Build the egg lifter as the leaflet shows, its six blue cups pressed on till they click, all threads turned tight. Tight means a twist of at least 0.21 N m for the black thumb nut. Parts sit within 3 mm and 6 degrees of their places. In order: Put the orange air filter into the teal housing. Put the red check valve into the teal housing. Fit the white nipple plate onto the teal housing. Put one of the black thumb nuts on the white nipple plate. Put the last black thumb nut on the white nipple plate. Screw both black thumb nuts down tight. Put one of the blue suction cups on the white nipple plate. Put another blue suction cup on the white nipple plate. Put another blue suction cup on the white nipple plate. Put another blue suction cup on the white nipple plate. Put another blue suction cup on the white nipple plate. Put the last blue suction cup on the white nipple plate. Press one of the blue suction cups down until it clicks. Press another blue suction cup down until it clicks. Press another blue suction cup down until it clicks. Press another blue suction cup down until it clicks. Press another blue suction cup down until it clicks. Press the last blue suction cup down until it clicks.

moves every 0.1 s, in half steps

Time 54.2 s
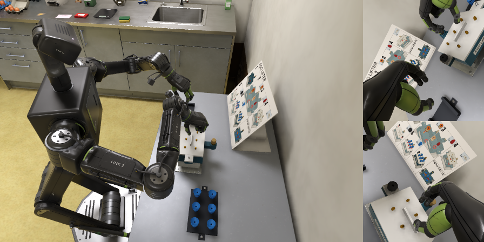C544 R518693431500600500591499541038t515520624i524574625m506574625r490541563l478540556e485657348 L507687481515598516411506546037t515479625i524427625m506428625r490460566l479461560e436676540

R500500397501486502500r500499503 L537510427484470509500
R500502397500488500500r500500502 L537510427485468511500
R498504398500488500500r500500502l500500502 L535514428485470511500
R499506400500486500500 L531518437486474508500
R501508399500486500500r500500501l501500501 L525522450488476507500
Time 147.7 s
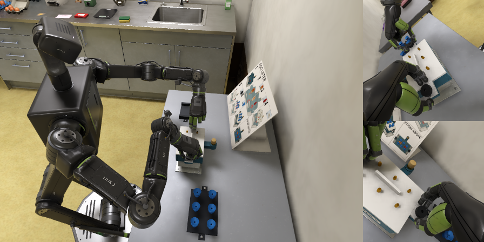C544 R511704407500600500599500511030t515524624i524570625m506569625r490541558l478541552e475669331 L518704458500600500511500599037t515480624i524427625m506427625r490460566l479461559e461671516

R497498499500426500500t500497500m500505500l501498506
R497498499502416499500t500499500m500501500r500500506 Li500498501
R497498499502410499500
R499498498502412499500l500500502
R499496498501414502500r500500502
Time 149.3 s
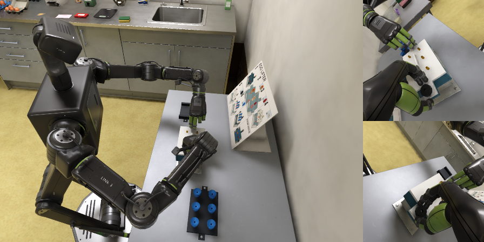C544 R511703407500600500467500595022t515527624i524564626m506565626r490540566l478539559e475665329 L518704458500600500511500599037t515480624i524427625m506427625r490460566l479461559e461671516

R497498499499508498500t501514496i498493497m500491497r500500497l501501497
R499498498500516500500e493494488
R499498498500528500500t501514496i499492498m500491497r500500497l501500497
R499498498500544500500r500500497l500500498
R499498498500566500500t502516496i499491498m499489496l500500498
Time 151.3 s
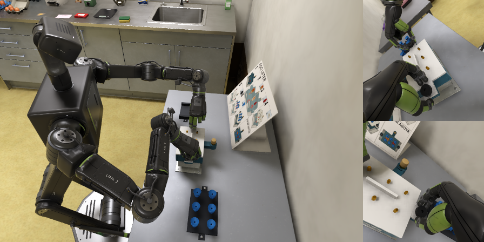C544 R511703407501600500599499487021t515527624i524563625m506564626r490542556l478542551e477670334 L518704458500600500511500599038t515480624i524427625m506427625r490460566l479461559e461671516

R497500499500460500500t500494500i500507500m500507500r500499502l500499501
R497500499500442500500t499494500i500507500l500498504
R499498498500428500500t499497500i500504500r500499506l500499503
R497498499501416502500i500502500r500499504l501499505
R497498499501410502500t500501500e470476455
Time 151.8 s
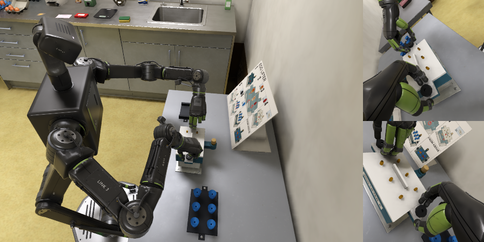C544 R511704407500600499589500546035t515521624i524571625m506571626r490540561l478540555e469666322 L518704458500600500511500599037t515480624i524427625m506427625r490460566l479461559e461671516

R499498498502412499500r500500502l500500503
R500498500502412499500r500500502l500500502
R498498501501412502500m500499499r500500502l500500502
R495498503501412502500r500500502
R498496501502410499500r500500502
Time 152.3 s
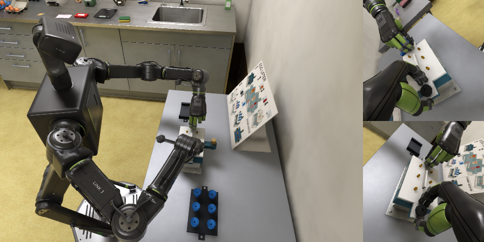C544 R511704407500600499525501597034t515522624i524571625m506571625r490540564l478539559e468663319 L518704458500600500511500599037t515480624i524427625m507427625r490460566l479461559e461671516

R498496501502414499500t500505500i500495500m500496500
R498498501500428500500
R498498501500444500500i500495500m500496500
R497496502500462500500t500504500i500495500m500496500
R497498502499480498500i500499500m500496500
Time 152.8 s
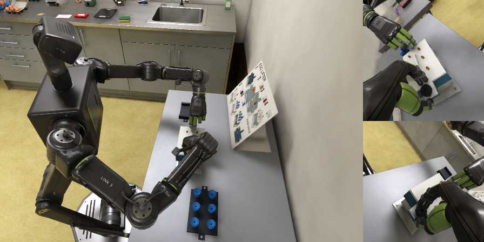C544 R511704407500600500467500594025t515527624i524567626m506567625r490540566l478540559e475665329 L518704458500600500511500599037t515480624i524427625m507427625r490460566l479461559e461671516

R497498499499498498500t500504500m500501500 Li500499501
R499498498500512500500t500504499i499496499m500498499
R499500498500524500500t501511497i499492498m500494498r500501498l501500498
R497500499500536500500r500500497e486492476
R497498499500554500500t502512497i499492498m500493498r500500497l501500497
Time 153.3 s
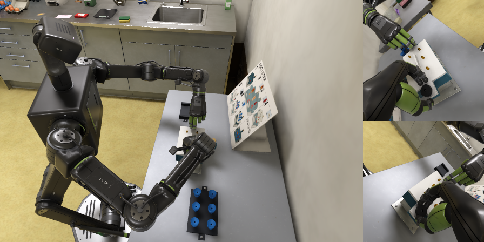C544 R511704407500600500479500598020t515530624i524565625m506565625r490540564l479540558e473664326 L518703458500600499511501599037t515480624i524428626m507427625r490460566l479461559e461671516

R498498501500570500500t502514496i498491498m500492497r500500497 Li501498500
R498500501500580500500t502516495i498490497m500491497r500500497l500500498
R497498499500584500500t503518494i498490497r500500497l500500498
R498498501500586500500t503519493i498489496m500491496r500500497l500500498e486508487
R498500501500588500500t503518494l500501498 Li500498500
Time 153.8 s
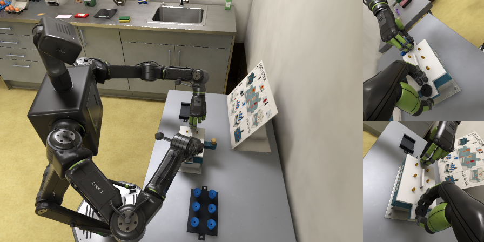C544 R511704407500600500550500586019t515531624i524564625m506564625r490540560l479540554e467663318 L518703458500600500511500599037t515480624i524427626m507427625r490460566l479461559e461671516

R498500501500590500500i498489497r500501498l500501498
R498498501500592500500
R499498503499592498500
R499498503499586498500r499501499l500501498
R500498500500554500500e526506538
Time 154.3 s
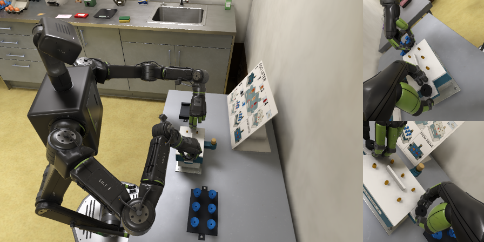C544 R511703407501600500598499520019t515530624i524564625m506564625r490541557l478541552e473668327 L518704458500600500511500599038t515480624i524427625m507427625r490460566l479461559e461671516

hold
R500498500m499492497r500501499
Li500499500
R500498500500502500500
R500498500500506500500
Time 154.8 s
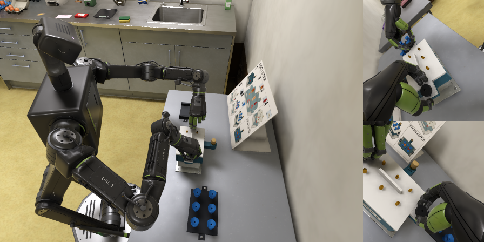C544 R511704407500600500599500511019t515530624i524564625m506564624r490542556l478542551e474668329 L518704458500600500511500599038t515480624i524427625m507427625r490460566l479461559e461671516

R500498500500512500500
R500498500500524500500
R500498500500534500500 Li500499501
R500498500500530500500
R500498500498520501500t502515496i498493498m500494498r500501500
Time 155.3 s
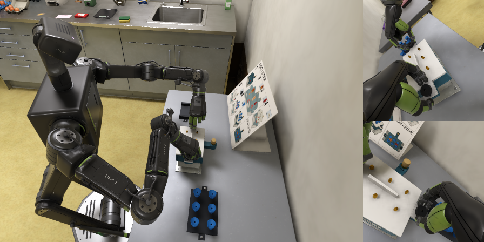C544 R511704407500600501599500489019t515530624i524563625m505564624r490542556l478542551e477670334 L518703458500600500511500599038t515480624i524427626m507427625r490460566l479461559e461671516

R500498500497508499500t501505499i499498500m500498500
R500498500499494498500t500499500i500501500m500501500r500499500
R497498499500480500500t500497500i500503500m500503500r500499500
R497500499500466500500t500496500i500505500m500505500 Li500499500
R497500499500448500500t500495500i500507500m500508500r500499504l500499503
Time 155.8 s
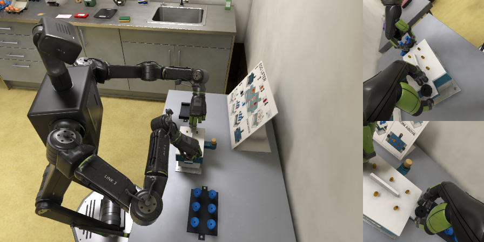C544 R511704407501600499600499500026t515526624i524567626m505567625r490542556l478542551e476669332 L518703458500600499511501599037t515480624i524427626m507427625r490460566l479461559e461671516

R497498499501432502500t500496500i500505500m501505500e469480444 Li500499500
R497498502501420502500t500498500m501502500r500499507l501498506
R497498499502414499500l500499503 Li500499500
R499498498502412499500r500500504
R499498498501412502500r500500502l500500502
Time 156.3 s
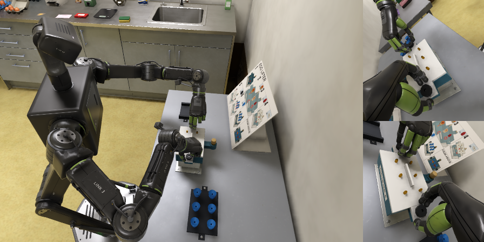C544 R511704407501600499573500568034t515522624i524572626m506571625r490540564l478540556e467664319 L518704458500600500511500599037t515480624i524427625m507427625r490460566l479461559e461671516

R500498500501412502500i500499500r500500502
R500498500502412499500
R498498501502412499500l501500502
R497496502500410500500t500503500i500496500m500497500
R497496502500420500500t500505500i500494500m500496500
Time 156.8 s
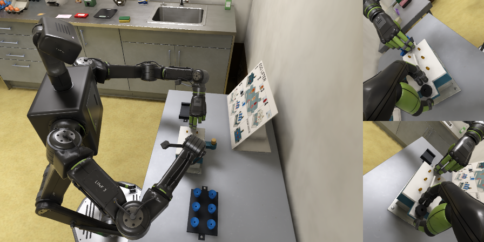C544 R511704407500600500498500600032t515523624i524570626m506571625r490540566l479539559e471664323 L518704458500600500511500599037t515480624i524427625m507427625r490460566l479461559e461671516

R497498502500436500500i500494500m500496500
R498498501500456500500t500504500i500494500m500496500
R497498499500474500500t500504500i500494499m500496500
R497498499t500504500i500499499m500496500
R497498499499506498500t500502499i499496499m500499500e500492496
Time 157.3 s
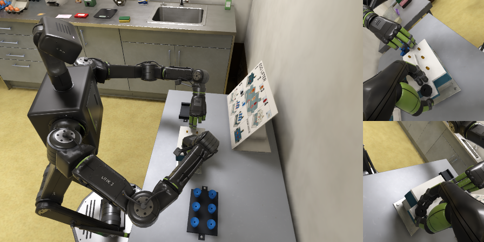C544 R511703407500600500462500593022t515528625i524565626m506565625r490540566l479539559e475665330 L518704458500600500511500599038t515480624i524427625m507427625r490460566l479461559e461671516

R497500499499520498500t501510497i499492498m500496498r500500498l500500499 Lm499500500
R497498499500530500500t501518494i498488497m499493497r500500497l500500497
R499498498500546500500t502521493i498488496m499491496
R500498500500564500500i498488496m499490496r500500497l501500497
R500498500500578500500t503518495i498489497m500491497r500500497 Lm501500500
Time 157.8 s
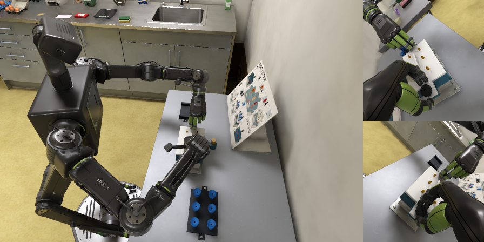C544 R511704407500600500491500600019t514530624i524563626m506565625r490540563l479539557e471664323 L518704458500600500511500599037t515480624i524427625m506427625r490460566l479461559e461671516

R500498500499584498500t504520494i498488497r500500497l501501498
R500498500499586498500i498488496r500500497l500500498
R500500500500588500500m500490496l500500498e490516494
R500500500500590500500r500501497l500500498
R498500501499590498500
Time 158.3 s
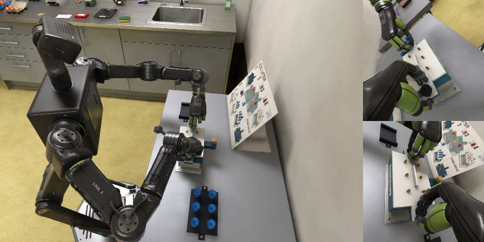C544 R511703407500600500572500569019t515530624i525563626m507565625r490540559l479540553e467665319 L518704458500600500511500599038t515480624i524427625m507427625r490460566l479461559e461671516

R498500501499592498500
R500500500500592500500r499501499l500501499e538516556
R500498500500582500500e540506560
R500498500499568498500
R500498500499548498500t503517495i498490497m499492497r500501499l500501499
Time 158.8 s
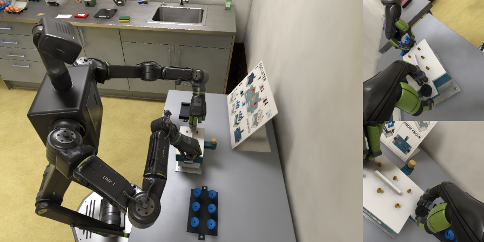C544 R511704407501600500600499498019t515529624i525562625m507564625r490542557l478541552e476669332 L518704458500600500511500599038t515480624i524427625m507427625r490460566l479461559e461671516

R499498498500530500500t503515496i498492498m499493498
R499498498500514500500t503518494i498491497m499492497r500501499
Rt503515496i498492498m499494498
Rt503516495i498491497
R499498498498500501500t503518494i498490497m500493497
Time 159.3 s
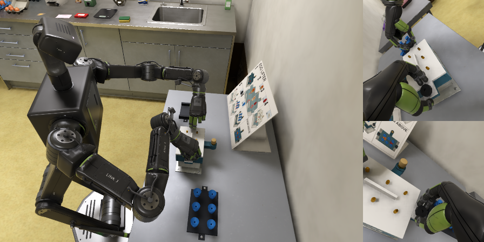C544 R511703407501600500599499484019t516529624i524563626m506564625r490543556l478542551e477670336 L518704458500600500511500599038t515480624i524427625m507427625r490460566l479461559e461671516

Rt503520493i498489496m500492496 Li500500501
R499498498500500500500
R499498498500496500500t501510498i499495499m500496499
R499498498500492500500t500499500i500501500m500500501 Li500500499
R499498498500484500500t500498500i500503500m500503500
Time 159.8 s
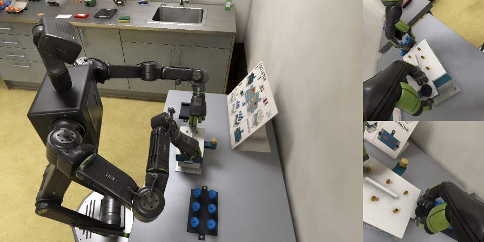C544 R511703407500600500599499487021t516528624i525563626m506564625r490543556l478542551e477670335 L518703458500600499511501599037t515480624i524427626m507427625r490460566l479461559e461671516

R498500501500472500500t500496500i500504500m500505500
R498500501500456500500t500495500i500509500m500507500r500499502l500499502
R497498499501438502500t499495500i499507500m500504501r500499504l500499503e472480447
R497498499501424502500t499498500m500502500r500497505l501498506
R497498499502416499500i499502500r500499506l500499504 Li500500501
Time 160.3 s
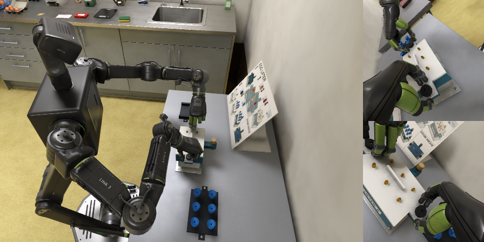C544 R511704407500600499594500534035t515522624i524572626m506571625r490541560l478540554e471666324 L518704458500600500511500599037t515480624i524427625m507428625r490460566l479461559e461671516

R497498499502412499500r500500504l500500503
R497498499503410501500r500501503l500500502
R500498500501412502500i500499500r500500502
R500498500500414500500r500500502
R498498501502412499500l501500501 Li500499500
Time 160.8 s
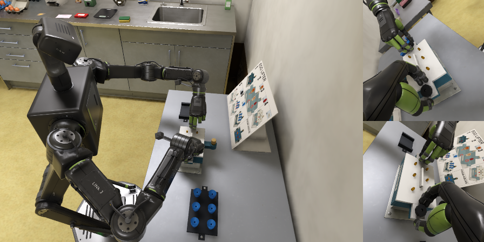C544 R511704407500600499538501593034t515522624i523572626m506571625r490541565l478540558e467663318 L518703458500600500511500599037t515480624i524428626m507427625r490460566l479461559e461671516

R498498501502410499500r500500501
R497496504500414500500t500505500i500495500m500495500l501499501 Li500499500
R497496502500430500500l500499501
R498498501500448500500t500505500i500494500m500495500e523500533
R498498501500466500500t500504500i500494500m500498500 Li500499500
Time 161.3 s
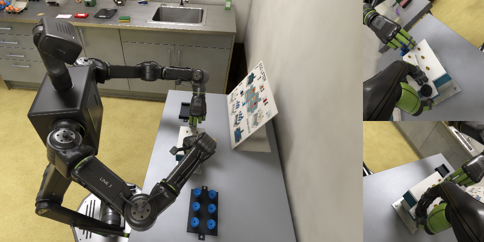C544 R511703407500600500469500595025t515527624i524567626m506567625r490540566l479539560e474664328 L518704458500600500511500599037t515480624i524427625m507427625r490460566l479461559e461671516

R497498499500484500500t500504500i500499500m500501500
R496498497500500500500t500504500
R497498499499514498500t500506499i499494499m500496499l500500499
R498498501499526498500t502513496i499489497m500490497r500500497l501500498
R498500501500540500500t503519493i498486496m499487496l501500497
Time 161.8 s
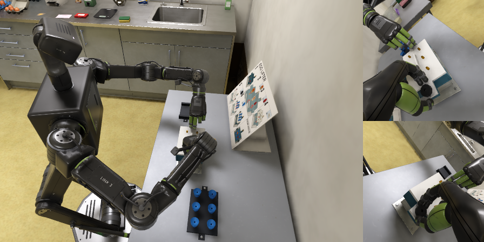C544 R511703407501600500472500596020t514530624i524565626m506566625r490540565l479539559e474664327 L518704458500600500511500599037t515480624i524427625m507427625r490460566l479461559e461671516

R497500499500558500500t503519493m499489496r500500497
R499498498500572500500t503521493i498488496m499489496r500500497l501500497
R499498498500582500500r500500497e473486465
R497498499500586500500i498487496r500500497l500501498 Lm499500500
R498498501500586500500r500500497l500500498e487510489
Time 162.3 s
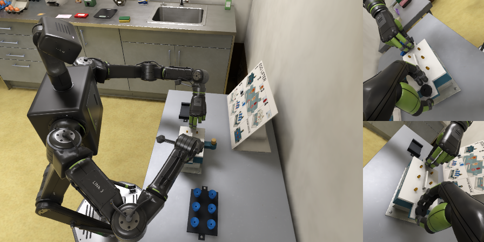C544 R511704407500600500539500592018t515531624i524564626m505564625r490540560l479539555e467662318 L518704458500600500511500599037t515480624i524427625m506427625r490460566l479461559e461671516

R498498501499588498500
R498500501499590498500r500501497l500501498
R498500501500592500500 Lm501500500
R501498502500594500500t503518495i498489497m501491497
R501498502500588500500t503514496i498491497m501493497r499501499l500501499e542510559
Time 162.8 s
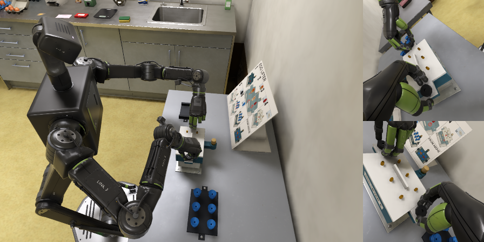C544 R511704407500600500595500531018t513530624i524563625m506564625r490541557l479540552e471667325 L518704458500600500511500599037t515480624i524427625m506427625r490460566l479461559e461671516

R500498500500574500500t505516495i498491497m500492497
R499498498497556499500t508519494i498490497m499491497r500501499l500501499
R499498498497536499500t509521493i498489497m499490496r500502499
R499498498500520500500t506514496i498493498m500494498r500501500
R499498498500504500500t502503500i499499500m500499500r500499500 Li499500501m499500500
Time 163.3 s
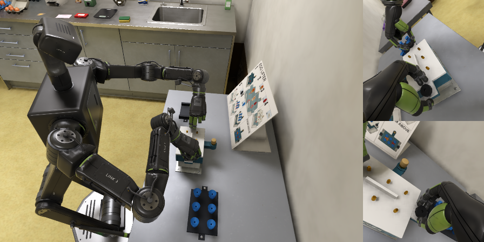C544 R511703407501600500599499486018t510530624i525562625m506563625r490543556l478542551e477669335 L518704458500600500511500599037t515480624i524427625m507427625r490460566l479461559e461671516

R499498498500490500500t501498500i500502500m500502500
R497498499500478500500t501496500i500504500m500505500
R498500501500464500500t501494500i500507500m500508500r500500501l500499501
R498500501500446500500t503494500i500508499m500506500r500498503e477482455 Li500499500m501500500
R497498499500430500500t503496500i500505500r500499506l501498505
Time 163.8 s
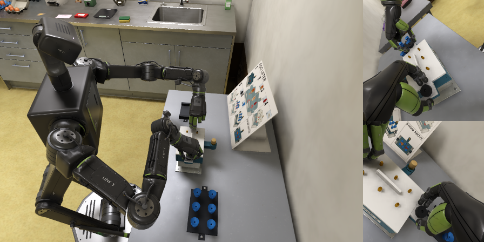C544 R511704407501600500599499514032t511523624i524570625m506571625r490541557l478541551e474667328 L518703458500600499511501599037t515480624i523428626m506427625r490460566l479461559e461671516

R497498499501418502500t503499500r500499504l501499504
R497498499501412502500t502500500
R497498499502412499500i499499500r500501504l500500502 Li501499500
R499498498502412499500
R500498500501412502500l500500502
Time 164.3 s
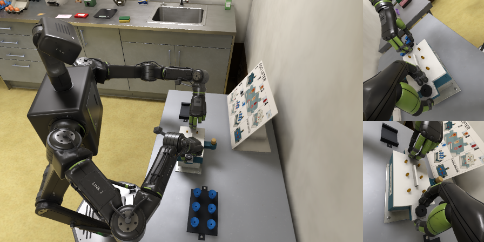C544 R511704407500600499558500582034t514522624i524572626m506571625r490541564l478540557e467663318 L518704458500600500511500599037t515480624i524428625m507427625r490460566l479461559e461671516

R500496500500418500500r500500502l500500502
R499496503502450499500r500499501
R497498502502482499500l500500502
hold
hold
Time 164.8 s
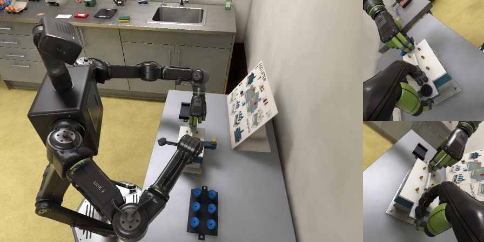C544 R511704407501600500522500598034t514522624i523571625m506571625r490540566l478540559e468663319 L518704458500600500511500599037t515480624i524427625m507427625r490460566l479461559e461671516

R497496502498496501500
R497496504498492501500 Li499498500
R499496503500482500500
R498498501500472500500
R498498501500458500500
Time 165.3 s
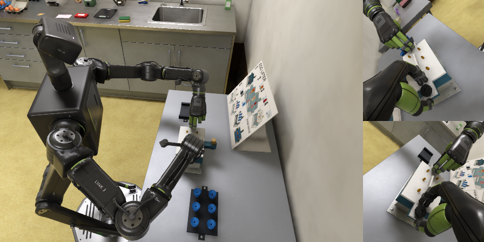C544 R511703407500600500509500600034t514522624i523571625m506571625r490540566l478540560e470663321 L518704458500600500511500599037t515480624i523427625m507427625r490460566l479461559e461671516

R498498501500446500500t501504500i500495500m500496500 Li500499500
R498498501500446500500e526498534
R498498501500452500500t500504500i500495500m500496500
R497498499498466501500t500504500i500495500m500496500 Lm499500500
R498498501500482500500i500495500m500496500
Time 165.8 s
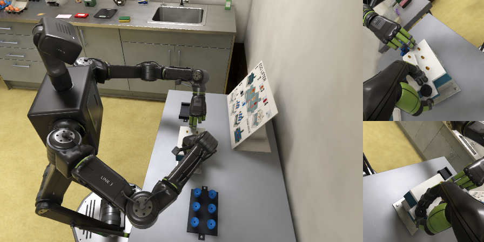C544 R511703407500600500465500594024t515527624i523565626m506567625r490540566l478540560e475664329 L518704458500600500511500599037t515480624i523427625m507427625r490460566l479461559e461671516

R498498501500496500500t500503500i500497500m500495500 Lm499499501
R497498499500506500500i500497499m500499499 Li501499501
R499498498500516500500t501511497i499494498m500496498r500500498l501500498
R499500498500524500500t502518495i499491497m500493497r500500497 Lm500499500
R497498499499534498500t502517495m500492497r500500497l501500497 Lm501499500
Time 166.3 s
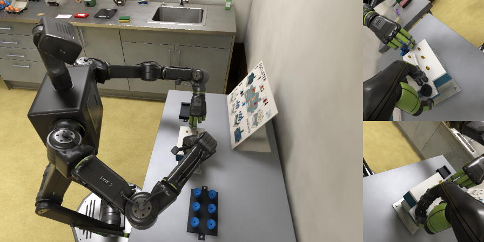C544 R511703407499600500472500596020t514529624i524563625m506565625r490540564l479540558e474664327 L518703458500600500511500599038t515480624i524427626m506427626r490460566l479461559e461671516

R498498501499538498500t503517495i498490497m499490497r500500497 Li500499500
R498498501500530500500t504519494i498489497m499489496r500500497l500500498
R500498500500518500500t506520494r500500497l500500498 Li500499500m500501500
Rr500500497l500500498
Rt508519494r500500497l500501498
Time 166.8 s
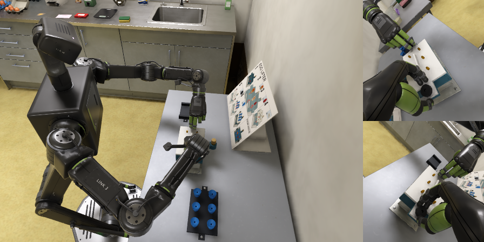C544 R511703407500600500494500600018t511530624i525562626m506565625r490540560l479540555e471664323 L518704458500600500511500599038t515480624i524427625m506427625r490460566l479461559e461671516

R500498500500502500500
Rt509519494i497489496r500501498l500501498
hold
Rt509521493i497488496m500488495r499501499l500501498 Lt500499500i501500500
Rt510522492r499501499 L497502502500496500500t500494499i500503499m500503499r500500499
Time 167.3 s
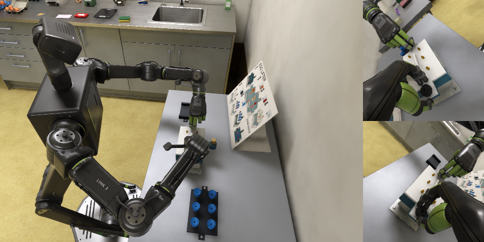C544 R511703407499600500495500600018t512530624i525562625m506565625r490541557l478541552e471664323 L518704458500600500511500599037t515480624i524427625m506427625r490460566l479461559e461671516

L497502502500490500500t501487498i499507499m500506498r500500497l500500498
Ri497487495m499488495r500502499 L497500502502480499500t501481495i499510498m500509497l501500497
L498500501502468499500t500504501i500499501m500498501r500500501l500500501
L497500499500452500500t500508501l500500502
L497500499500436500500t500509502i500493502
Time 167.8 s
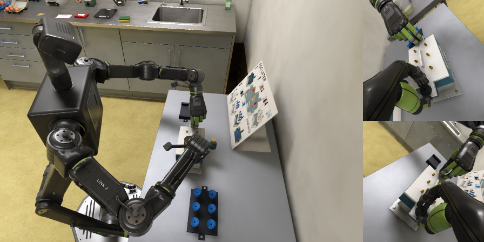C544 R511703407499600500495500600018t513530624i525562625m506564625r490543556l478542551e471664323 L518704458500600500485500599029t515475624i524433625m506430625r490460565l479461559e457673521

L497500499500424500500t500504501i500494501e470504537
Rt510522492 L499502498500416500500t500500501i500495501
L499502498500414500500t500498500i500495501
L498502501502416499500
L498502501501428497500
